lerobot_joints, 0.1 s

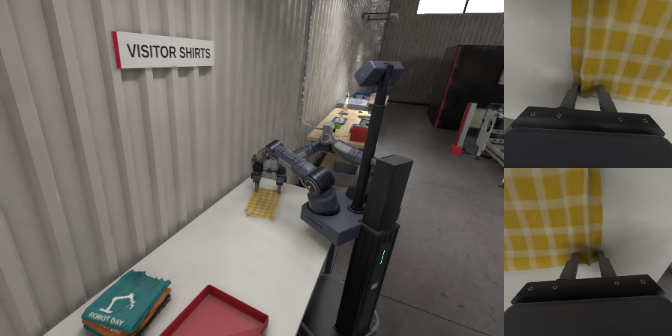R joints -7 84 31 60 -61 61 6, 556 53 14, 1 1 -100, 76 -66 0, 37. L joints 2 79 4 44 -28 59 -118, 655 174 14, 0 0 -100, -75 66 0, 37. Torso joints 589. Base. Camera -775 1093 889, 79 -48 -39, -51 -86 4
{"right_j1.pos": -7.2, "right_j2.pos": 84.2, "right_j3.pos": 30.7, "right_j4.pos": 60.5, "right_j5.pos": -61.3, "right_j6.pos": 60.8, "right_j7.pos": 6.0, "right_grip.pos": 33, "left_j1.pos": 2.2, "left_j2.pos": 78.9, "left_j3.pos": 3.9, "left_j4.pos": 44.2, "left_j5.pos": -28.1, "left_j6.pos": 59.4, "left_j7.pos": -117.5, "left_grip.pos": 33, "t1.pos": 588.8, "forward.pos": 0.0, "left.pos": 0.0, "turn_left.pos": 0.0}

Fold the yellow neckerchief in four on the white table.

{"right_j1.pos": -7.1, "right_j2.pos": 84.6, "right_j3.pos": 30.8, "right_j4.pos": 60.0, "right_j5.pos": -61.0, "right_j6.pos": 61.1, "right_j7.pos": 5.6, "right_grip.pos": 30, "left_j1.pos": 2.3, "left_j2.pos": 79.2, "left_j3.pos": 3.8, "left_j4.pos": 44.3, "left_j5.pos": -28.1, "left_j6.pos": 59.1, "left_j7.pos": -117.5, "left_grip.pos": 29, "t1.pos": 588.2, "forward.pos": 0.0, "left.pos": 0.0, "turn_left.pos": 0.0}
